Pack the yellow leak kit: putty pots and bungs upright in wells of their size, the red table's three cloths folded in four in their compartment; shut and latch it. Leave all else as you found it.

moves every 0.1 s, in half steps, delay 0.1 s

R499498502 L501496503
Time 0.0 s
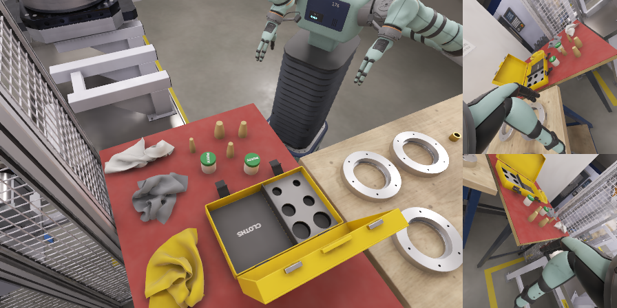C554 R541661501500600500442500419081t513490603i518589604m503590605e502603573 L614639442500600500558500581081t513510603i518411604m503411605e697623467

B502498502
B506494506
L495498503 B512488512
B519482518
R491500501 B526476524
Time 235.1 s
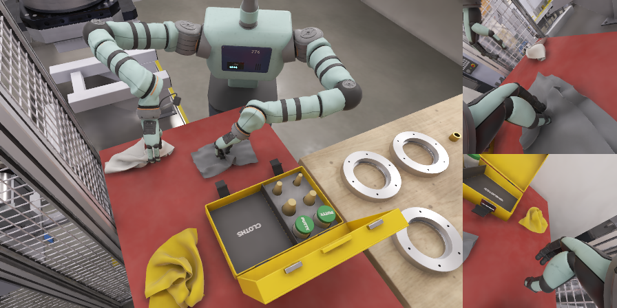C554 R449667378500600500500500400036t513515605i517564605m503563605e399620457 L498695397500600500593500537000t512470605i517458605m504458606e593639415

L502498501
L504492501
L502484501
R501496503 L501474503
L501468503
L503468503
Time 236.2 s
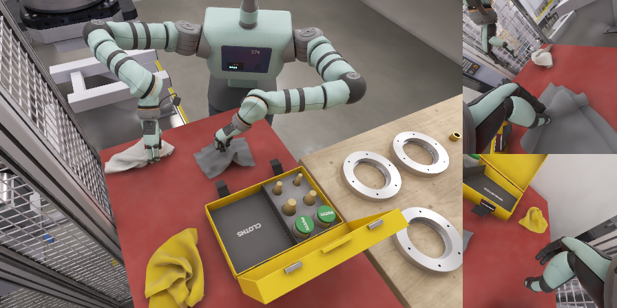C554 R449667377500600500500500400036t513515605i517564605m503563605e399620457 L499683397500600500593500537000t512470605i517458605m504457606e593631416

L501486503
hold
hold
hold
L504486501500498500500
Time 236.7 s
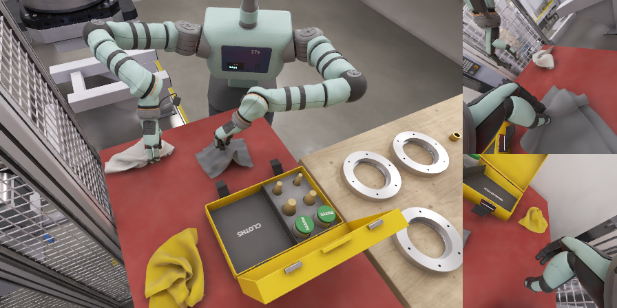C554 R449667378500600500500500400036t513515605i517564605m503563605e399620457 L499682397500600500593500537000t512470605i517458605m504457606e593631416

L504472501
L501458503500498500500
L501448503500496500500
L502438501500496500500
L504432499500494500500e499460510
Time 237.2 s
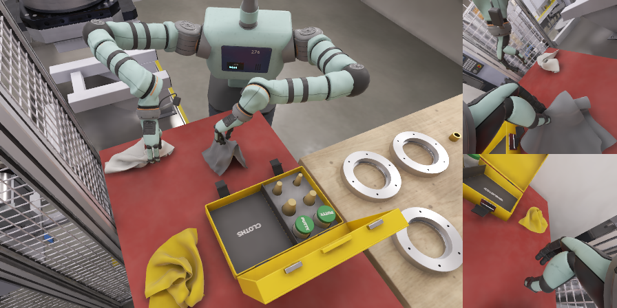C554 R449667378500600500500500400036t513515605i517564605m503563605e399620457 L499670397500600500592500540000t512470605i517458605m504457606e593624417

L506432494499488502500e496458511
L506436487497482501500e496460511
L507448483497476501500e496466511
L509460480497474501500e495474509
L508468475497472503500e495476509
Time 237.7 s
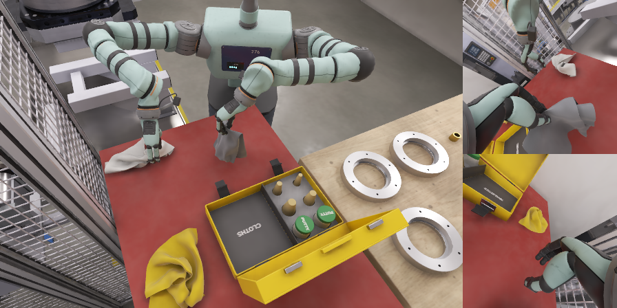C554 R449667378500600500500500400036t513515605i517564605m503563605e399619457 L500655392499600499583501556000t512470605i517458605m504457606e593613421

L508474475497472503500
L510478476497472501500
L509478478497472501500
L509480478497472503500
L509478478495472503500
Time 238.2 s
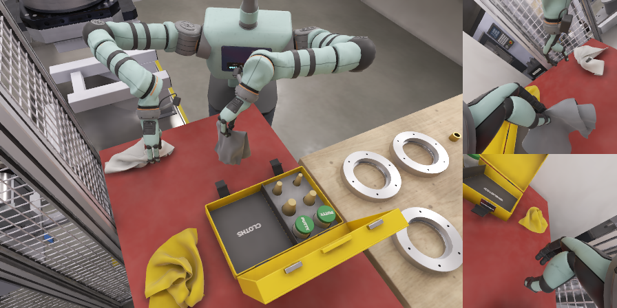C554 R449667378500600500500500400036t513515605i517564605m503563605e399620457 L502650385497600496565505576000t512470605i517458605m504457606e591607423

L510480476496472501500
L508480475497472501500
L508482475497472503500
L510482474495472503500
L511486472495472503500
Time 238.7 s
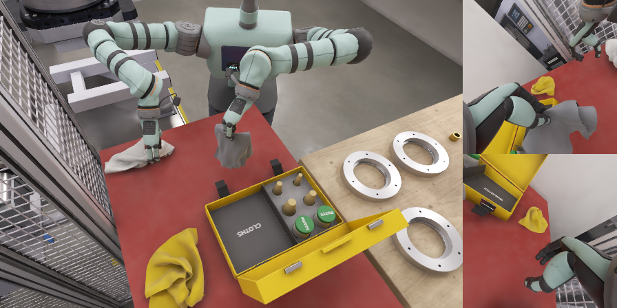C554 R449667377500600500500500400036t513515605i517564605m503563605e399620457 L504645377497600493542508590000t512470605i517458605m504457606e587602425

L511488472495472503500
L512490470495472503500
L512492468495472503500
L513496464493472502500
L514498463493472502500
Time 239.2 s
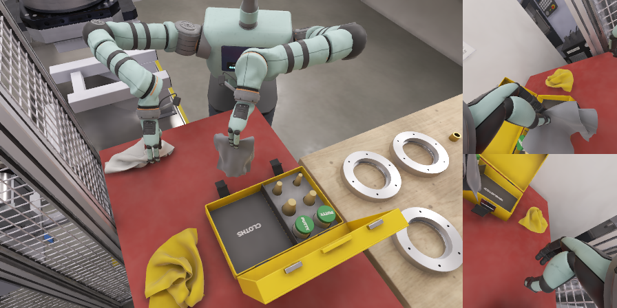C554 R449667378500600500500500400036t513515605i517564605m503563605e399620457 L506644367497599488517513598000t512469605i517458605m504457606e581600426

L514498463492472504500
L514498463491472503500
L513498464491474501500
L514498463493474502500
L514500463492472504500
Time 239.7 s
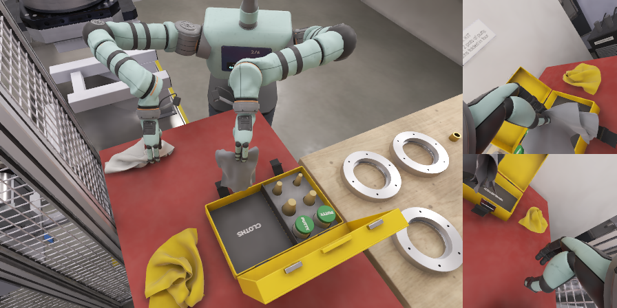C554 R449667378500600500500500400036t513515605i517564605m503563605e399620457 L510644356499598481491519598000t512469605i517458605m504457606e574601425

L513500464492472504500
L512498468493476502500
L510498474493482502500
L508500482496486501500
L507498490497490501500
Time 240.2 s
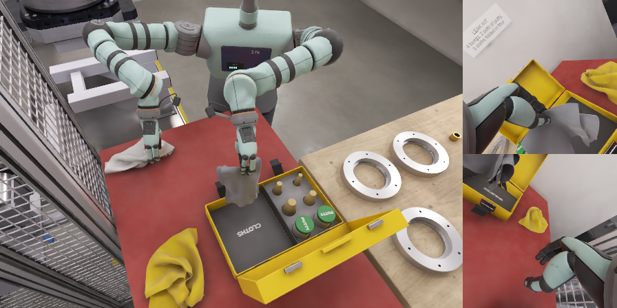C554 R449667377500600500500500400036t513515605i517564605m503563605e399620457 L512645347501597476470523593000t512469605i517458605m504457606e567604424

L506498496
L504498499498498499500
hold
hold
hold
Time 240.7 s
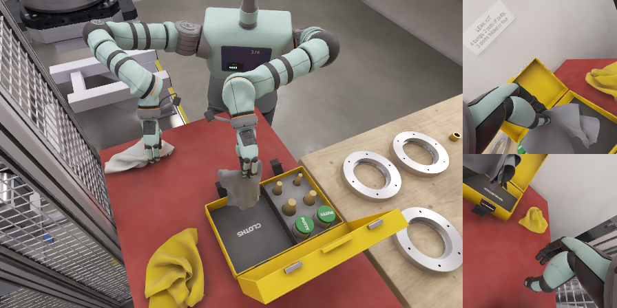C554 R449667378500600500500500400036t513515605i517564605m503563605e399620457 L513645346502597475468524592000t512469605i517458605m504457606e566605424

hold
hold
hold
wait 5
L504500499
L507506492501500498500
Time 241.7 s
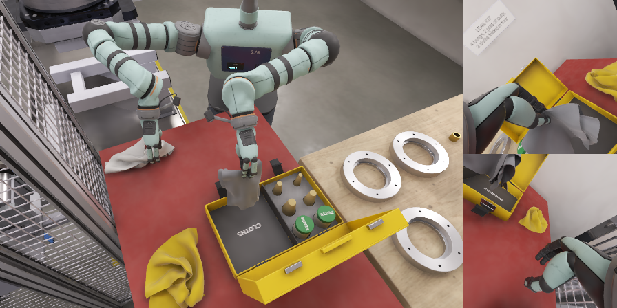C554 R449667378500600500500500400036t513515605i517564605m503563605e399620457 L513645346502597475468524592000t512469605i517458605m504457606e566605424

L507514485501498496500
L507522485501498496500e482522492
L507530492e490518493
L504536499e494516492
L503538505
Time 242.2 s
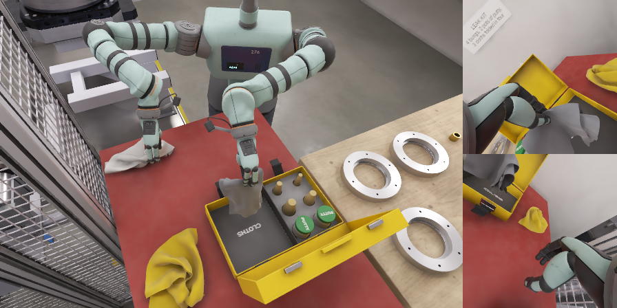C554 R449668377500600500500500400036t513515605i517564605m503563605e399619457 L514652342504597476468524592000t512469605i517458605m504457606e564609422

L499538510500500500500
L496536518
L492526525502500501500
L488518532
L486514537504500501500
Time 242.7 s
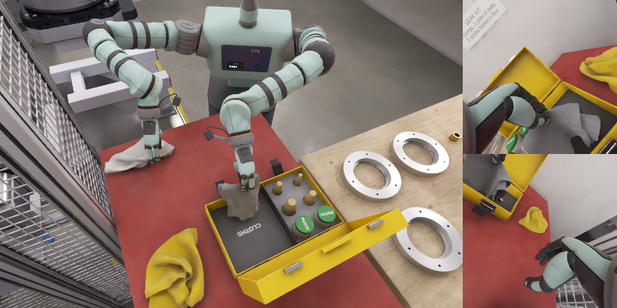C554 R449667377500600500500500400036t513515605i517564605m503563605e399619457 L512662346504597477468523592000t512469605i517458605m504457606e564610421

L486514537
L490518532504500501500
L497526516
L505532497
L512526481497500501500
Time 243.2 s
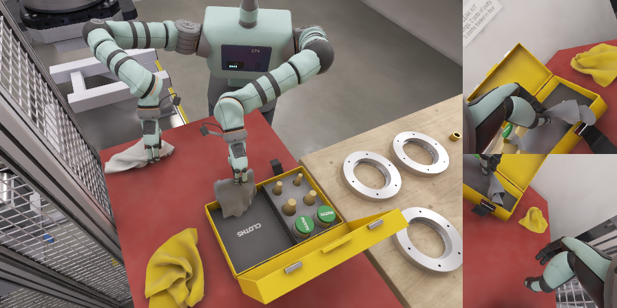C554 R449667378500600500500500400036t513515605i517564605m503563605e399619457 L509668353503598479468521592000t512469605i517458605m504457606e563612421

L518516470496500501500
L521510467496502501500
L521508467493502502500
L520510469493500502500
L519512468493500502500
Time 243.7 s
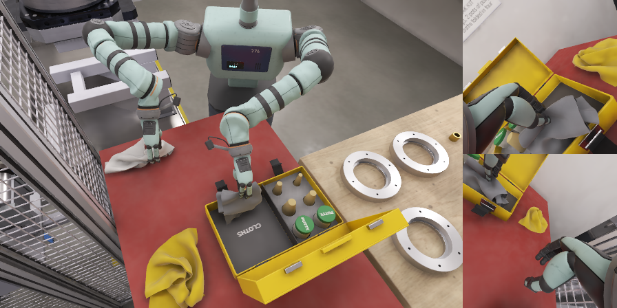C554 R449667378500600500500500400036t513515605i517564605m503563605e399619457 L513673344502597475468524592000t512469605i517458605m504457606e565617419

L519516468491502501500
L518518470492502499500
L518518470494500500500
L517520472494500500500
L517520472491500501500
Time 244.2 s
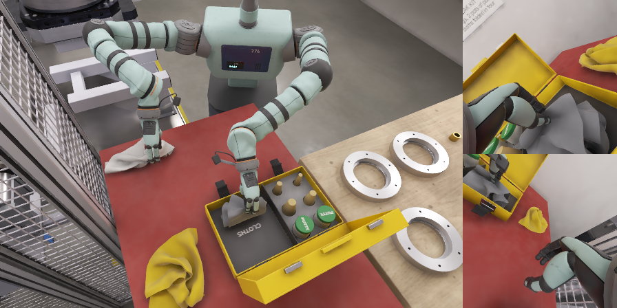C554 R449667377500600500500500400036t513515605i517564605m503563605e399619457 L518679334502595470469529590000t512469605i517458605m504457606e565624417

L519520473491500501500e491526495
L517520472492502499500
L518520470492502499500
L518518470492500499500
L520518471492500499500
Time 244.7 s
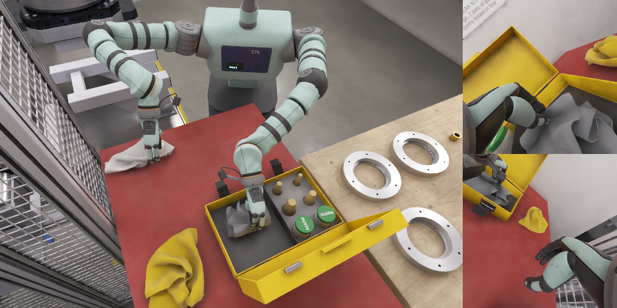C554 R449667377500600500500500400036t513515605i517564605m503563605e399619457 L522685325502593463470536588000t512469605i517458605m504457606e563632415

L519518473494500500500
L519518473494500500500
L514516475494502500500
L512512481494500500500
L512508487494500500500
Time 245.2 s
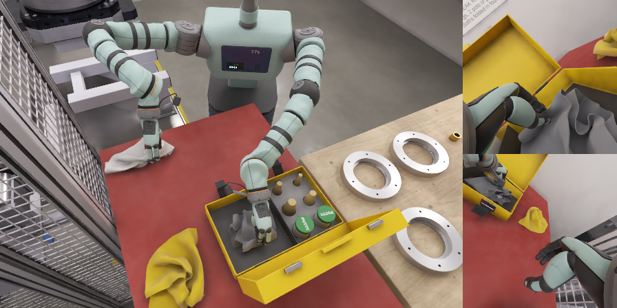C554 R449667377500600500500500400036t513515605i517564605m503563605e399619457 L526691317502591459470540587000t512469605i517458605m504457606e559642416

L511504493
hold
hold
hold
hold
hold
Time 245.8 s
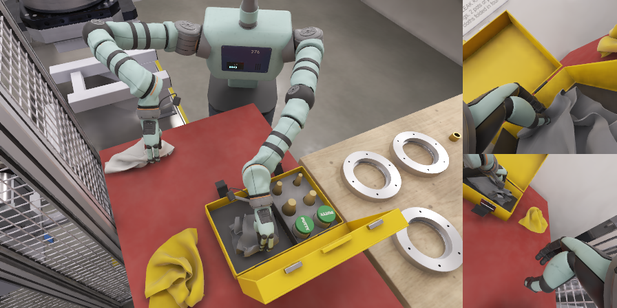C554 R449667378500600500500500400036t513515605i517564605m503563605e399619457 L527692315502590457470542586000t512469605i517458605m504457606e558644416

L504496506
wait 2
L504496506
L504494506t503478490i499511494m500505496
Lt502495497i500496500m500494499
L503494505t501508499i501486500m500486500
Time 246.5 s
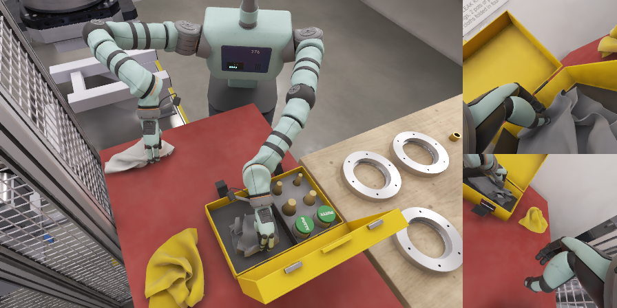C554 R449667378500600500500500400036t513515605i517564605m503563605e399619457 L527691315502590457470542586000t511469605i515457605m503457606e559644416

Lt502511500i502485500m500487500
L502494507t501513500i503486499m500489500
L504492508t500507500i501494500m500495500
L504492506t500502500i501499500m500498500
L503492505
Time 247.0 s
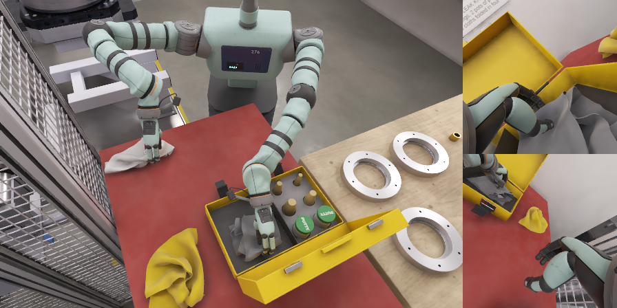C554 R449667377500600500500500400036t513515605i517564605m503563605e399619457 L527691315502590457470542586026t513480604i518441605m503442605e559643416

L502486507
L501472509
L503460511
L502456521504500499500
L500460534510500501500
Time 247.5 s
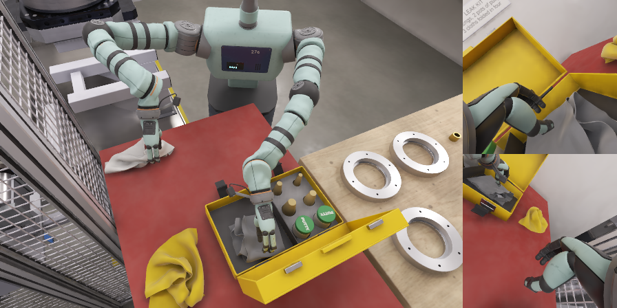C554 R449667377500600500500500400036t513515605i517564605m503563605e399619457 L527685316502590457470542586025t513479604i518442605m503442605e562636415

L501466544514498502500e523454501
L499472550514498502500e522456503
L498478546514500502500e518464504
L500482538512500502500
L501488530510498501500
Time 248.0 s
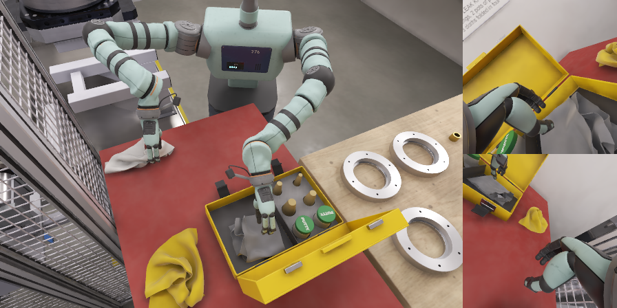C554 R449667378500600500500500400036t513515605i517564605m503563605e399620457 L526678327501594467469532590025t513479604i518442605m503442605e569624416

L502490521508498501500
L502492513
hold
hold
hold
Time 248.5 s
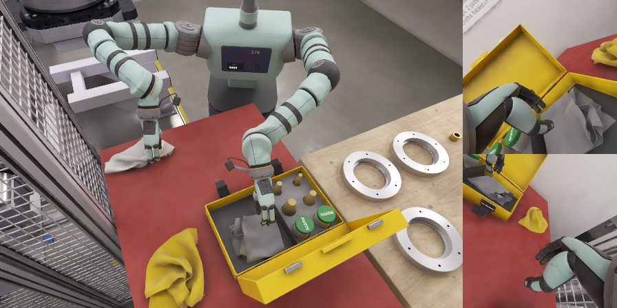C554 R449667377500600500500500400036t513515605i517564605m503563605e399620457 L526677331501596471468527591025t513479604i518442605m503442605e570622416

hold
hold
L502498501
hold
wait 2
L500502506501502504500
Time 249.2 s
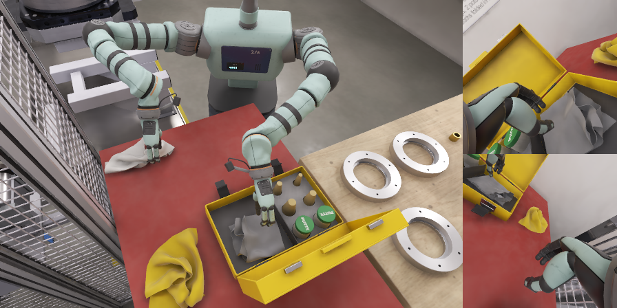C554 R449667377500600500500500400036t513515605i517564605m503563605e399620457 L526677330501596471468527591025t513479604i518442605m503442605e570623416

L499508508501504509500
L501516511504504514500
L500522513505504516500
L500528515507506519500
L500530515508508521500
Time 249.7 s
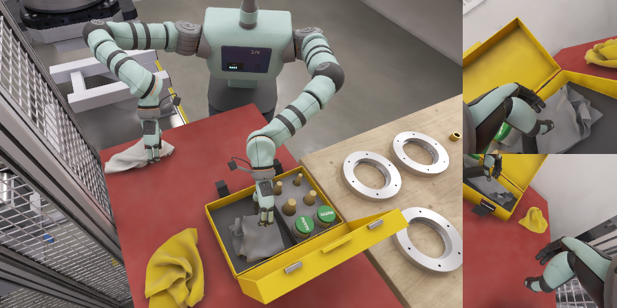C554 R449667378500600500500500400036t513515605i517564605m503563605e399620457 L524683333488596475469520593025t513479604i518442605m503442605e575624415

L496532511505506516500
L493532508503504511500
L487528502502502507500
L480520496
L473510491
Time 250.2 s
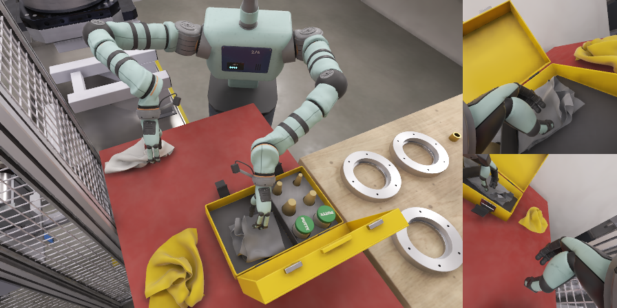C554 R449667377500600500500500400036t513515605i517564605m503563605e399620457 L520691333478595479471514595025t513479604i518442605m503442605e576630414

L468502490
L466498489
L468498490
L468498490
L468498490
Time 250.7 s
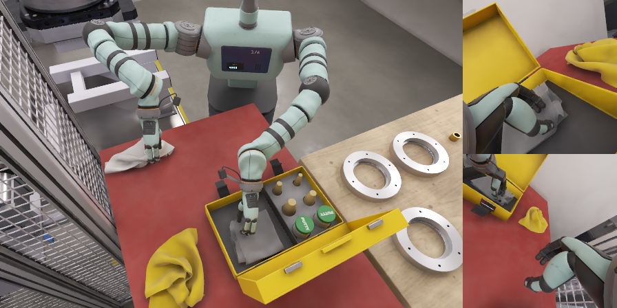C554 R449667378500600500500500400036t513515605i517564605m503563605e399620457 L511692330478595480471513595025t513479604i518442605m503442605e564636415

L470492490
L473486493
L487476502
L501466509
L512462514501502498500
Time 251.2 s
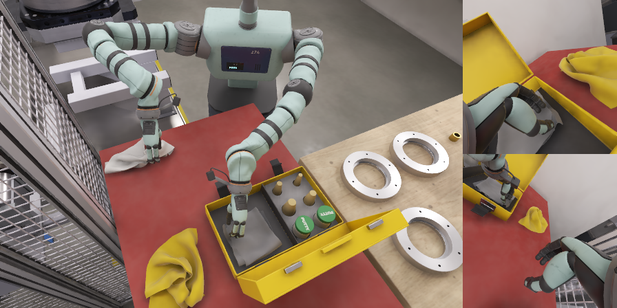C554 R449667377501600500500500400036t513515605i517564605m503563605e399620457 L505688328478595479471514595025t513479604i518442605m503442605e557638416

L518462516501502496500e517466499
L522466517502502494500
L521466519502500494500
L521468519502500494500
L524470518502502492500
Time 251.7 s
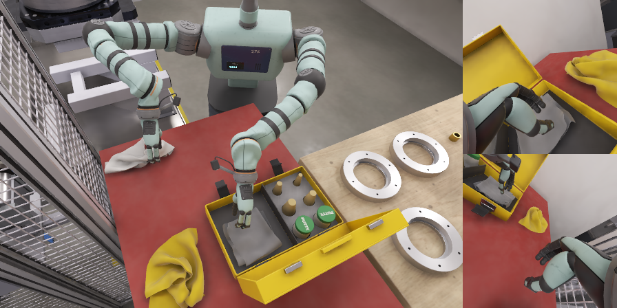C554 R449667378500600500500500400036t513515605i517564605m503563605e399619457 L510679332482597481472514595025t513479604i518442605m503442605e564628416

L522472516502502494500
L519476512502500494500
L513482511
L510486509503502499500
L504492506503502499500
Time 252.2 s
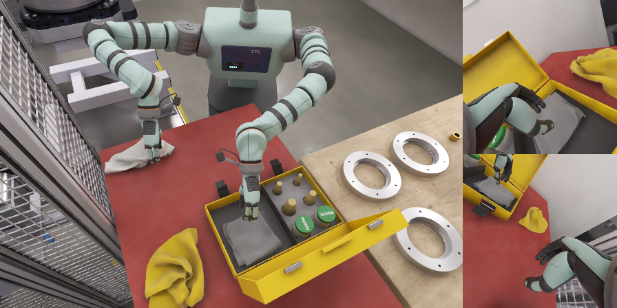C554 R449667378500600500500500400036t513515605i517564605m503563605e399619457 L514674334486597482474514596025t513479604i518442605m503442605e568623416

L503496503
hold
hold
R495498509499502502500t500502500i500499500 L497490516501502498500t500504500i500496500m500496500
R488498517499506502500t501509499i500494499m500498500 L489482528501506496500
R481498526500510500500t500502500i500498500m500499500 L480474542504512495500m500497500
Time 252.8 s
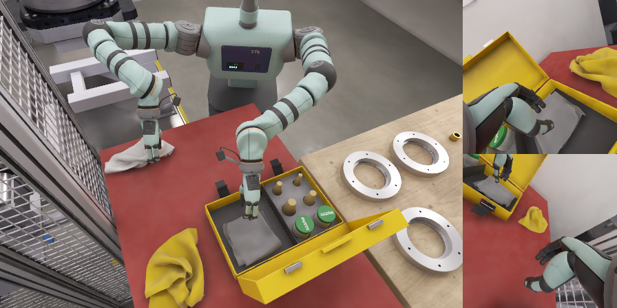C554 R448668378500600500499500400035t513516605i517564605m503563605e398619459 L513673336488598483476513596028t513481604i518441605m503440605e569621417

R475498532500512500500t501509498i500494499m500496499 L472468554506516494500
R469500536500514500500t500497500i500501500m500499500 L467470565508518494500
R466500540500514500500 L462474572508518494500
R464500541500516500500t499495501 L463486576506520494500e494472511
R464500541500516500500 L462498578504520493500
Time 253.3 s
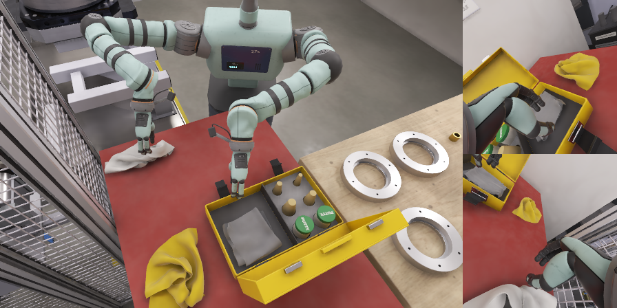C554 R439668387500600499487499401029t513519604i517561605m503561605e393619469 L504667352491599490492509599032t513483604i518438605m503438605e570613419

R466502542502516501500 L462506578506518496500
R466502540502516501500 L462512578506518496500
R464502539500516500500 L461514576506520496500
R466506540500516500500 L461514576506520496500
R469516536502514501500 L462514578503518497500
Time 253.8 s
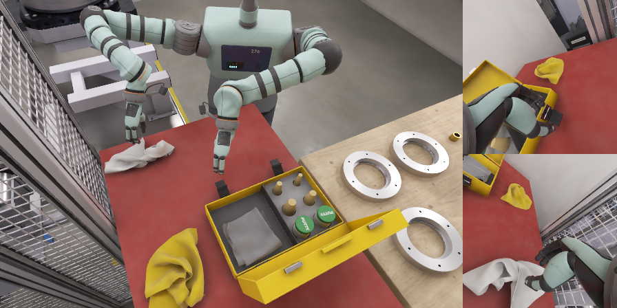C554 R429670398501600499472499404031t513517605i517561605m503561605e390619482 L493670373495600495510505599032t513483604i518438605m503438605e567609421

R473526531502514501500 L462514578503518497500
R479536527500512500500 L463514576506518496500
R485542520499510502500 L464512574506518496500
R491538516499508502500 L469510566503516497500
R494532513500506500500 L474508555503514499500
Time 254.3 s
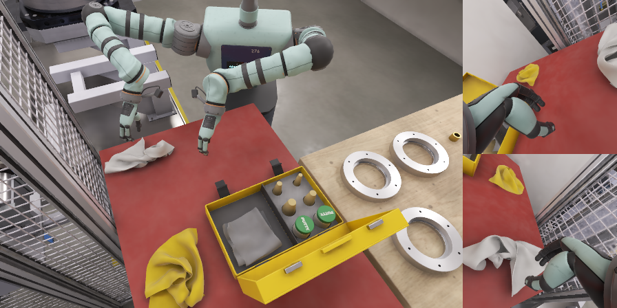C554 R423680405500600499461499408031t513517605i517561605m503561605e389621487 L482675394499600499527502596032t513483604i518438605m503438605e560607423

R495522509 L480506542503510499500
R498514508500502500500 L488504530503506499500
L495500517
L500498506500502500500
hold
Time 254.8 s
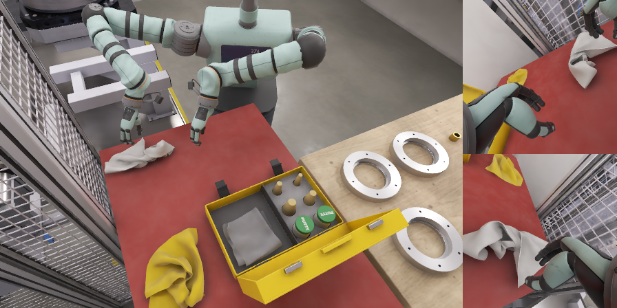C554 R421685407500600499458500409031t513517605i517561605m503561605e388621487 L478676402500600500534500594032t513483604i518438605m503438605e557607424

hold
hold
hold
R501502503
R503506503
R504510501
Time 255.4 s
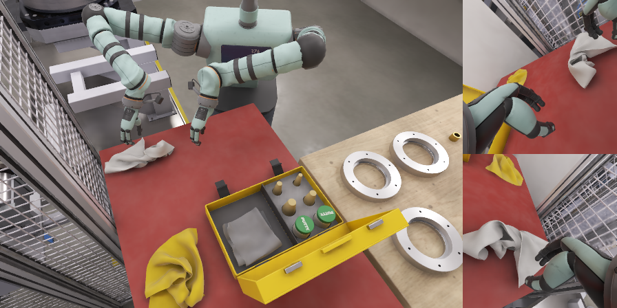C554 R421686407501600499458500409031t513517605i517561605m503561605e388622487 L478677402500600500534500594032t513483604i518438605m503438605e557608424

R502514501
R501516503
R503518503
R503520503
R503518503
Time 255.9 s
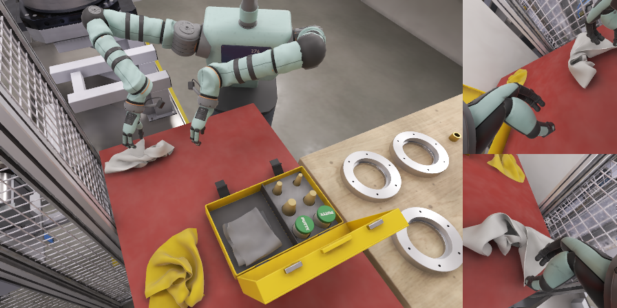C554 R421692407500600500458500409031t513517605i517561605m503561605e388623485 L478677402500600500534500594032t513483604i518438605m503438605e557608424

R504514501
R502512501
R501510503
R501506503500502500500
hold
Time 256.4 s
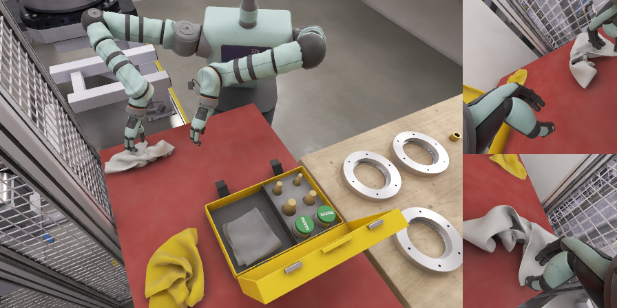C554 R422695407501600499458500409031t512518604i517561605m503561605e388624484 L478676402500600500534500594032t513483604i518438605m503438605e557607424

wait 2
Rt500505500i500496500m500496500
R501502503
Rm500496500
Rt501505500i500496500m500496500
Rt501505500m500496500
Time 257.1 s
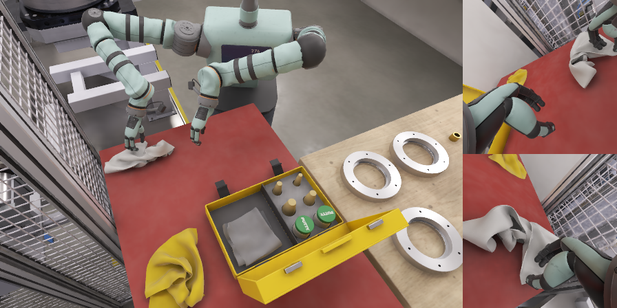C554 R422695407501600500458500409024t512520604i517558605m503557605e388624484 L478677402500600500534500594032t513483604i518438605m503438605e557608424

Ri500496500m500496500
Rt500505500i501496500m500496500
Rm500496500
Rt500505500i500496500m500496500
Rt500505500i500496500m500496500
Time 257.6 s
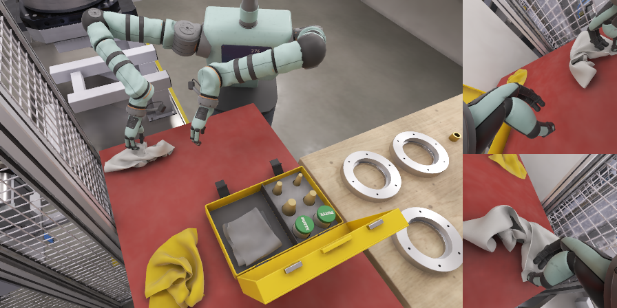C554 R422695407501600500458500409014t512525605i518552605m503551605e388624484 L478677402500600500534500594032t513483604i518438605m503438605e557608424

Rt500505500i500496500m500496500
Rt500505500i500496500m500495500
Rt501506500i500496500m500495500
Rt501506500i500496500m500495500
Rt500506500i500495500m500495500
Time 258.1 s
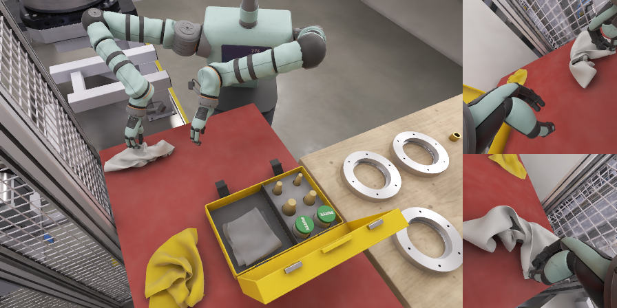C554 R422695407501600500458500409003t512530605i518547605m503545605e388624484 L478676402500600500534500594032t513483604i518438605m503438605e557608424

Rt500501500i500495500m500495500
Rt500501499i500494499m501494499
Ri500493498
Rt501511497i499495498m501497498
Rt502522492i498489495m501494496
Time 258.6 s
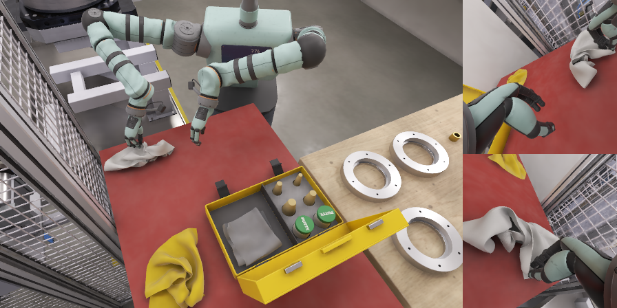C554 R421695406500600499458500409000t513529605i519542606m504541606e388624484 L478677402500600500534500594032t513483604i518438605m503438605e557608424

Rt503531487i497484492m501491495
Rt503532485i498482491m500490494
hold
hold
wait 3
Le501508496
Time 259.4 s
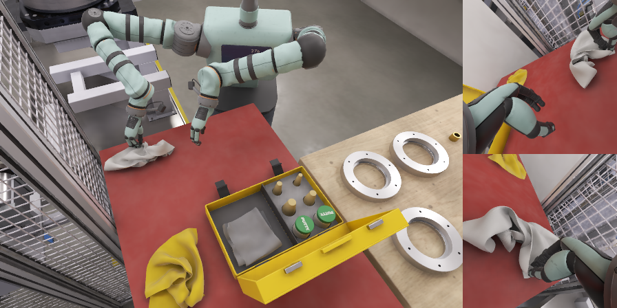C554 R422695407500600499458500409000t514531605i518543605m507542606e388624484 L478676402500600500534500594032t513483604i518438605m503438605e557608424

Le504526487
Le505534483
R500500500500496500500 L496498501
R498496499500490500500 L487502502
R494488498500486500500 L479504506500502500500
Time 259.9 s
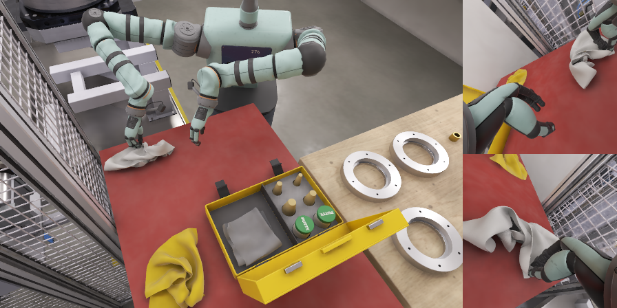C554 R421695406500600500461500408000t514531605i518543605m507542606e388624485 L477677402500600500534500594032t513483604i518438605m503438605e557612422

R492480498500482500500 L474504509
R493476496499480502500 L470506509500504500500
R493476496499478502500 L468508509
R493478496500476500500 L468508509499504502500
R494480494498476499500 L468508509
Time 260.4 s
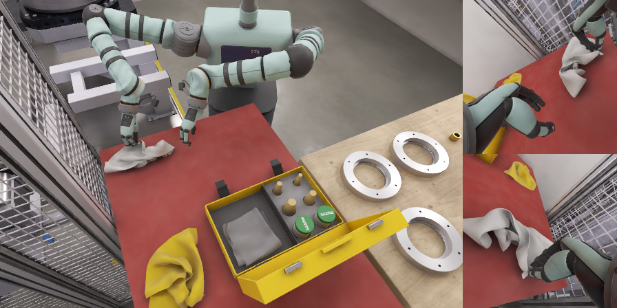C554 R419690405500600500480500402000t514531605i518543605m507542606e388622490 L468679404500600501537499593032t513483604i518438605m503438605e549616423

R494484494498476499500 L467508506499504502500
R494488494500476500500 L467510506
R494488492500478500500 L467510504498504499500
R496490492500478500500 L468510502498504499500
R496492494500480500500 L472508502499504502500e475530505
